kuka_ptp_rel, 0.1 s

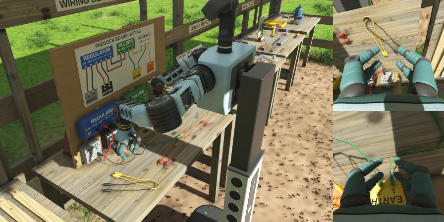R joints 72 22 -107 72 79 -63 -24, 500 -110 93, 1 0 -100, 18 98 0, 24, tips 19 -20 131, 19 20 131, -19 20 131, -19 -19 131. L joints 69 109 -92 134 78 -66 -73, 296 402 236, 7 -1 -100, 17 99 0, 35, tips 19 26 131, 19 -26 131, -19 -26 131, -19 26 131. Torso joints 856. Base. Camera -411 1101 992, 50 -71 -49, -82 -57 -2

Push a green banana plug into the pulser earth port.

R: PTP_REL {A1 0.06, A2 0.65, A3 -0.15, A4 2.22, A5 -1.01, A6 -0.19, A7 6.09}
R: GRIP(26.0)
R: SET_thumb({thumb_x 0.0, thumb_y -3.0, thumb_z 0.0})
R: SET_index({index_x 0.0, index_y 3.2, index_z 0.0})
R: SET_middle({middle_x 0.0, middle_y 2.9, middle_z 0.0})
R: SET_ring({ring_x 0.0, ring_y -2.6, ring_z 0.3})
L: GRIP(35.6)
